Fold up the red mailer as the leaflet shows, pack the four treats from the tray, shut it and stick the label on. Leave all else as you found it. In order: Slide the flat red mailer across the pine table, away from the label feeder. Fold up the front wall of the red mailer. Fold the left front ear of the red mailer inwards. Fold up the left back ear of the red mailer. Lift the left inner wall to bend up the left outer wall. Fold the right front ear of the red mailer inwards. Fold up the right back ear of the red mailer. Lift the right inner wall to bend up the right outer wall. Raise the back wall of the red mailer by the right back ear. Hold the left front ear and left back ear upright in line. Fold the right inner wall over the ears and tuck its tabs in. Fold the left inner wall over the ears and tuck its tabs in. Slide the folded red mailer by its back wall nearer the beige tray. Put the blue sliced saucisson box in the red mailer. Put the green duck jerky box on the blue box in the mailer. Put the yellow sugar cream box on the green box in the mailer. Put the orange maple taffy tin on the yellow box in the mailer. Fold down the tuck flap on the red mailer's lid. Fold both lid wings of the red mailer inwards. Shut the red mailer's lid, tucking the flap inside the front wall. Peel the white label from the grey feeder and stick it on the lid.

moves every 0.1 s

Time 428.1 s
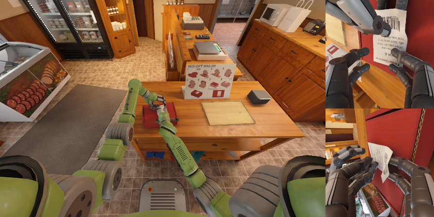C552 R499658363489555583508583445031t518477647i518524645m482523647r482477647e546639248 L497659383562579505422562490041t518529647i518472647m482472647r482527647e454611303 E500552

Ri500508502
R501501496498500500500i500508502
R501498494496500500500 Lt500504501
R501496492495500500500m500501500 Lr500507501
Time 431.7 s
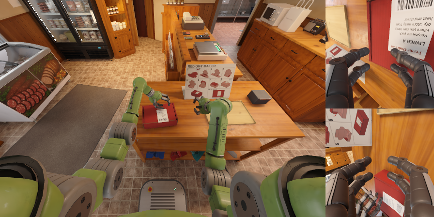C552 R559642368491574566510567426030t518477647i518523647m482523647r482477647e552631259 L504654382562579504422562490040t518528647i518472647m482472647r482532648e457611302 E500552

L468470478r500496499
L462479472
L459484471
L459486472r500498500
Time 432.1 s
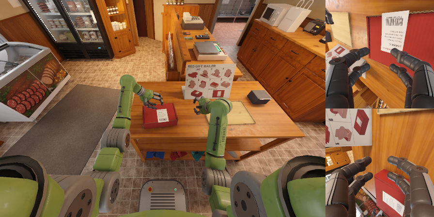C552 R559642368491574567510567427030t518477647i518523647m482523647r482477647e552631259 L490644373562579505422562490040t518528647i518472647m482472647r482529647e451611294 E500552

L459486472
L460486471
L460486470
L459486470
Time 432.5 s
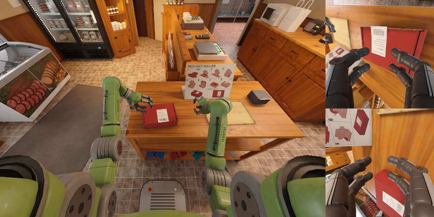C552 R559642369491574566510567426030t518477647i518523647m482523647r482477647e552631259 L474638361562579505422562490040t518528647i518472647m482472647r482528647e445610284 E500552

L461486471
L473491480
L488496491
hold
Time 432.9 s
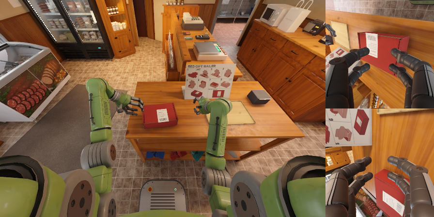C552 R559642369491574567510567427030t518477647i518523647m482523647r482477647e552631260 L463634354562578505422562490040t518528647i518472647m482472647r482528647e442607279 E500552

hold
hold
hold
hold
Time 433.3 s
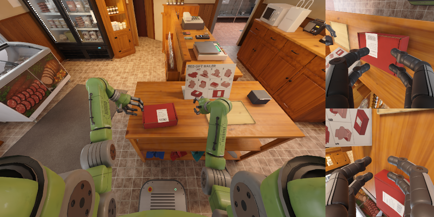C552 R559642369491574567510567426030t518477647i518523647m482523647r482477647e552631259 L463634354562579504422562490040t518528647i518472647m482472647r482528647e442607279 E500552

L499499498
L499500498
hold
hold
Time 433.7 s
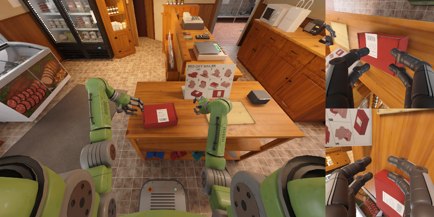C552 R559642369491574567510567427030t518477647i518523647m482523647r482477647e552631259 L462634353562579504422562490040t518528647i518472647m482472647r482528647e442607279 E500552

L500499499
R493502494t500505500i500495500m500495500r500505500 L504504503
R477508483502500500500t500504499i500495499m500495499r500504499 L513515514500500501500
R462514472504500500500t500502500i500499500m500498500r500501500e491514462 L521526524500500502500e503508511
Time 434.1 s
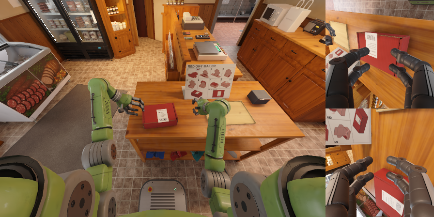C552 R555643366491574567510568427024t518480647i518520647m482520647r482480647e551632256 L465637356561579504422561489040t518528647i518472647m482472647r482528647e442608281 E500552

R455516468506500501500t500502499i500498499m500498499r500502499 L525531529501500502500
R455515467506500501500t500506498i500493498m500492497r500508498 L525533528
R456515468505500501500t500501500i500500501m500499500r500499500 L523535524501499500500
R456517470505499501500t500503499i500495499m500495499r500504499 L518535517501499498500
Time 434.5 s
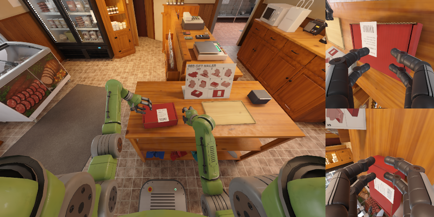C552 R537649353491568573509573432016t518484645i518516645m482515645r482484645e550635237 L475650367560580503421560490040t518528647i518472647m482472647r482528647e445611289 E500552

R454518474505499501500t500498501i500502501m500503501r500498501 L510526509
R452519480505500501500t500498501m500502501r500499501 L503515502
R450521489506500502500 L500508499
R450523499506499502500e506503503 L500506498e500514499
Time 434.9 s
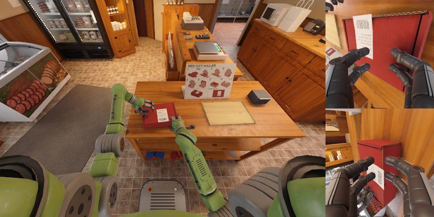C552 R517657346491562578508578438019t518482647i518518646m482517646r482483646e556637230 L477658370561579504422562490040t518528647i518472647m482472647r482528647e446615291 E500552

R452524509505499501500
R460520513504500500500
R477511512 Lr500502500
R493503507
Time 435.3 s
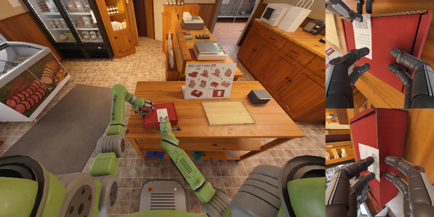C552 R501664350490557581508582443020t518482647i518518646m482518647r482482646e554638238 L477658370561579505422561490039t518527646i518472647m482472647r482526646e446617290 E500552

R501497504 L501501499r500503500
R502495502 Lr500504501
R501493501 Lr500504501
R500492500 Lr500504501
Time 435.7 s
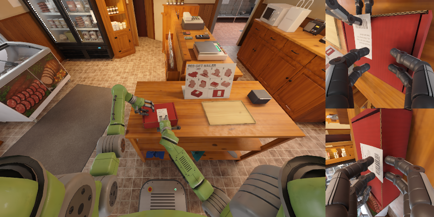C552 R501663352490558581508582443020t518482647i518518646m482519647r482482646e553638239 L477658370561579505422561490039t518527646i518472647m482472647r482526646e446617291 E500552

R500492500 Lr500504501
R500492501 Lt500502500r500505501
R500492502
R500493504 L501501499500500500500
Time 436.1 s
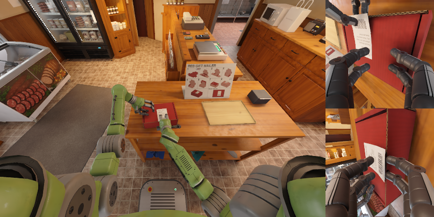C552 R501660352490558581508582443022t518482647i518520647m482518647r482482646e552638240 L477658370561579505422561490039t518527646i518472647m482472647r482526646e446617291 E500552

R499494505i500497499 Lt501502501r500506501
R499495506i500495499 L500501498
R498495506i500493499
R499497505
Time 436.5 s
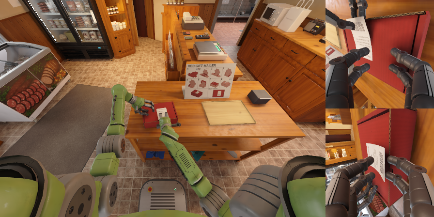C552 R501658354490558581507582443023t518482647i518520647m482518647r482482646e551637242 L477658370561579505422561490040t519528647i518472647m482472647r482528646e446617291 E500552

hold
R500500500i500500499 Lt500502500
Ri500502500 Lr500505502
hold
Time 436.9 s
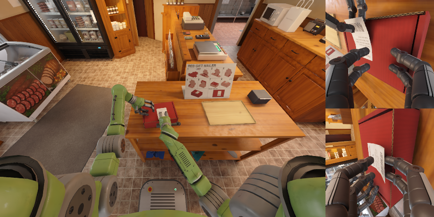C552 R501658355490558581508582443019t518482647i518517646m482518647r482482646e550637242 L477658370561579505422561490040t519528647i518472647m482472647r482528646e446617290 E500552

R500500499500499500500t500505500i500496500m500495500r500504500 L500502498t499502501r500506502
R501500500500497500500 L501503498
R502500501500496500500t500505500m500495500r500505500 L501504498
R502501501t500505500i500496500m500495500r500505500
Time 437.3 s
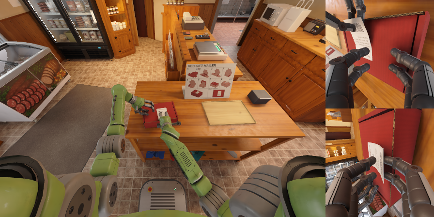C552 R501658355487558581510582443011t518487647i518514646m482514647r482486646e551637242 L477658370561579505422561490040t518528647i518472647m482472647r482527647e446617291 E500552

Rt500505500i500496500m500495500r500505500 Lt500502500
R501502501t500505500i500496500m500495500r500505500 Lr500507501
R502501501t500505500i500496500m500494500r500505500
Rt500505500i500496500m500494500r500505500
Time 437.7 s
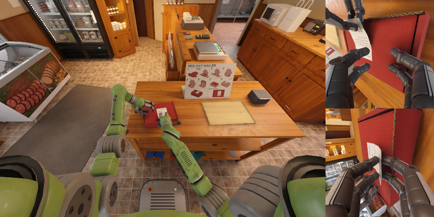C552 R501659356487558581510582443000t518493647i518509646m482508647r482491647e551638242 L477658370561579505421561490039t518528646i518472647m482472647r482527647e446617291 E500552

Rt500503500i500496500r500505500 Lr500508501
R500500499t500502499i500498499m500497498r500502499
Rt500506497i500492496m500491495r500508496
Rt500510494i500487493m500485492r500514492 Lr500509502
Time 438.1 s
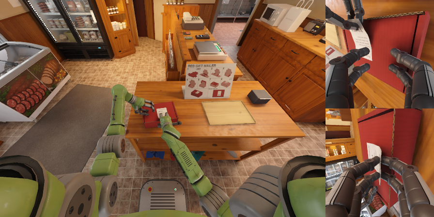C552 R502659356487558581510582443000t518494647i518508646m482507647r482493647e551638242 L477658370561579505421561490040t518528646i518472647m482472647r482527646e446617291 E500552

R500498500499500500500t500512494i500484492m500482491r500516491
R500494502498500500500i500485493r500515492 Lt500503501
R500489504496500500500
R499485506495500499500
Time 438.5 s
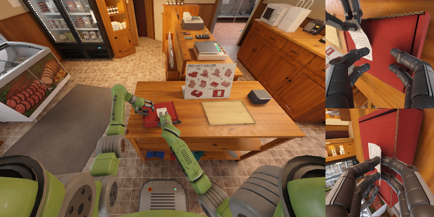C552 R501657357487560579510580441000t518495646i518507646m482506646r482494646e549637244 L477658370561579505421561490040t518528647i518472647m482472647r482527647e446617291 E500552

R499484508495500499500
R499484509 Lr500509501
R499486507498500500500
R500491503
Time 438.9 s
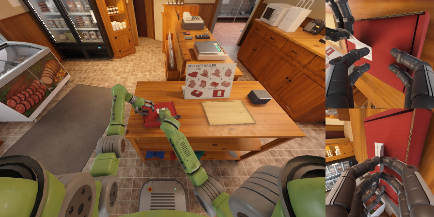C552 R501652360488564576511577437000t518495646i518507646m482506646r482494646e546635249 L477658370561579505421561490039t518528647i518472647m482472647r482527646e446617290 E500552

Lr500510502
hold
Lr500510502
hold
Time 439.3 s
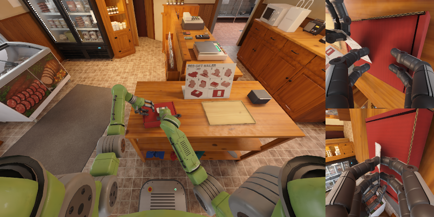C552 R501651361487564575511577437000t518496646i518507646m482505646r482494646e545635250 L477658370561579505421561490040t518528647i518472647m482472647r482528647e446617291 E500552

Re498506504
R500500500
R500501501 Lr500510501
hold
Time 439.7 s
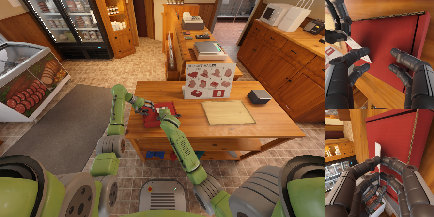C552 R501651361487564575511577437000t518496646i518507646m482505646r482494646e545636251 L477658370561579505421561490040t518528647i518472647m482472647r482528647e446617291 E500552

R500500500
hold
R500499499
R499494502
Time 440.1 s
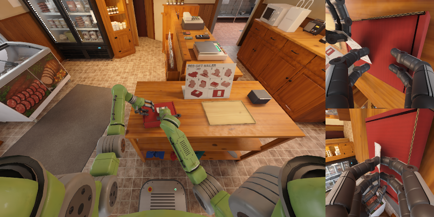C552 R501651361487564576511577437000t518496646i518507646m482505646r482494646e545636251 L477658370561579505421561490040t518528647i518472647m482472647r482528646e446617291 E500552

R498488505500499500500 Lr500511502
R498485507501499500500
R499485508
R499485508504500501500
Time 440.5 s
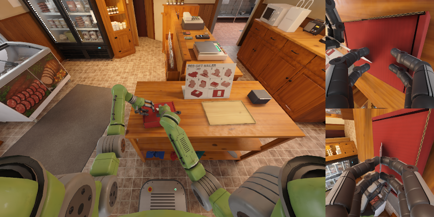C552 R500646364487564576511577437000t518496646i518507646m482505646r482494646e543634254 L477658370561579505422561490040t518528647i518472647m482472647r482528647e446617291 E500552

R499486507506500501500
R500488504509500502500
R500489501512500503500m500485492
R500493499515500503500
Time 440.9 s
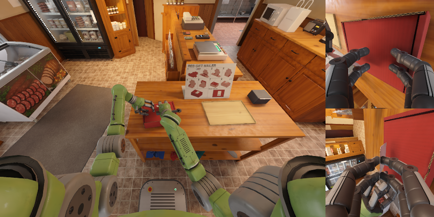C552 R500640366485554583509584447000t518496646i518507646m482505646r482494646e544635252 L477658370561579505422561490040t518528647i518472647m482472647r482528647e446617291 E500552

R500498498515500502500
R501504498513500502500 Lt500502500
R500506498511500502500
R500505498508500501500
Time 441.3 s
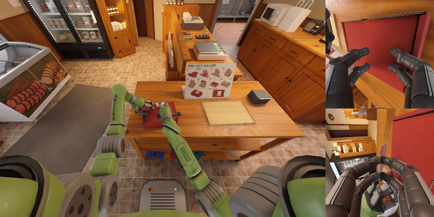C552 R500640366484537591507593463000t518496646i518507646m482505646r482494646e548639246 L477658370561579505422561490040t518528647i518472647m482472647r482528647e446617291 E500552

R500502499
hold
Lt501501500
R500501500
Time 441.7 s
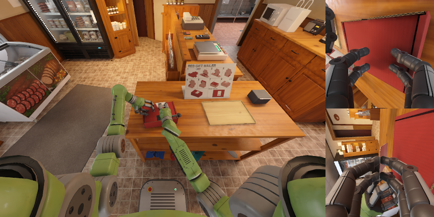C552 R500641366484534593506594467000t518496646i518507646m482505646r482494646e549639244 L477658370561579506422561490040t518528646i518472647m482472647r482528647e446617291 E500552

R500508501498500501500 L500499500499498500500
R500517503497500500500 L500494501499496500500
R499522504495500499500 L502488505t499500500r500511501
R499523502493500499500 L505484508t499499500r500507500
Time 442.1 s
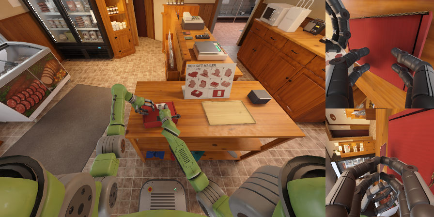C552 R499647367484538591507592463000t518496646i518507646m482505646r482494646e548640245 L477656371561579507422561487041t519529646i518472647m482472647r482536648e446617290 E500552

R500520499491500499500 L509483512r500497499
R501517496489500498500 L511487514500499499500r500491499
R501510495492500498500 L514492515r500491499
R501503497 L515496514r500494499
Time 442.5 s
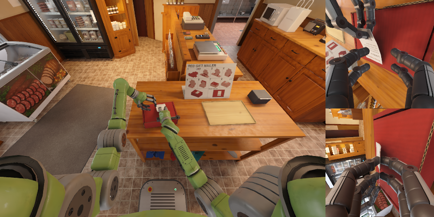C552 R500654366485550586508587451000t518496646i518507646m482505646r482494646e547639247 L482651377561579507422562486040t518528646i518472647m482472647r482531647e448612296 E500552

R501500498499500500500 L511498509
hold
R500499499
hold
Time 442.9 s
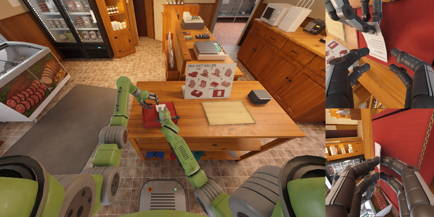C552 R500654366485550585508586450000t518496646i518507646m482505646r482494646e547639247 L484651379561579507422562486040t518528646i518472647m482472647r482529646e448611298 E500552

hold
hold
L501500500
hold
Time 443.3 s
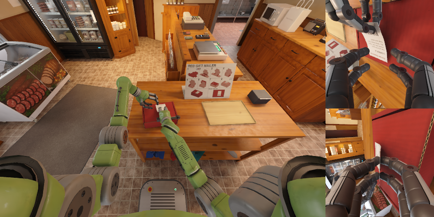C552 R500654366485550585508586450000t518496646i518507646m482505646r482494646e547639247 L484651380561579508422562486040t518528646i518472647m482472647r482529646e449611298 E500552

hold
hold
R501501496497500499500 L512499501
R501502494493501499500 L523500503500501501500
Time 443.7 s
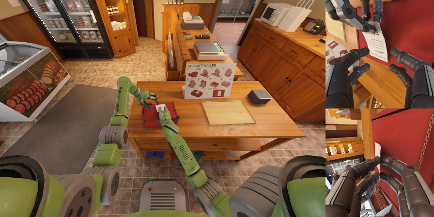C552 R500655366485552584509586449000t518496646i518507646m482505646r482494646e547639247 L486651380561579507423562486040t518528646i518472647m482472647r482529646e449611299 E500552

R502503494492501498500 L528502505
R501503495493500499500 L526506504
R501502496495500499500 L518509503
L511512501
